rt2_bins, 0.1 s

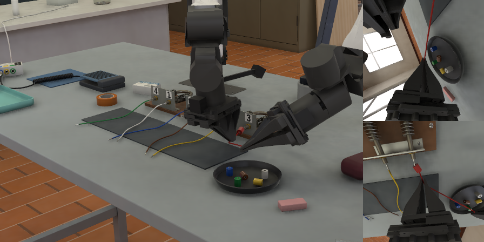R 389 30 848, -9 6 -99, 2 100 6, 5. L 483 137 878, 77 -48 -43, -14 53 -83, 1. Camera 1302 758 1293, -68 -65 -33, -68 73 -4

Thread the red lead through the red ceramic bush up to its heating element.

0 128 126 126 127 131 124 238 128 126 125 128 129 129 255
